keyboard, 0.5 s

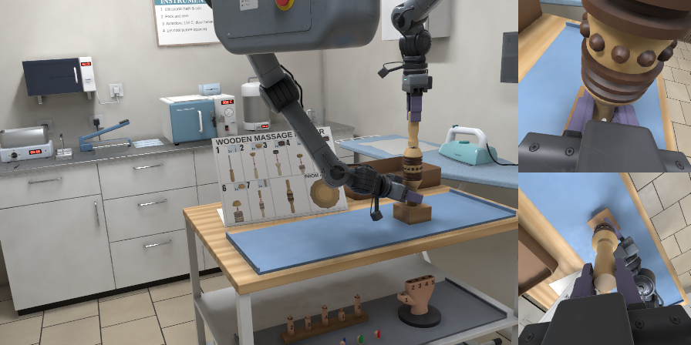R 438 211 1379, 0 100 0, -5 0 -100, 29. L 442 458 1381, 82 41 39, 43 0 -90, 29. Base. Camera 536, -2 25 97, 100 6 0

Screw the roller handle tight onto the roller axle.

R> e49 x10 L> x28
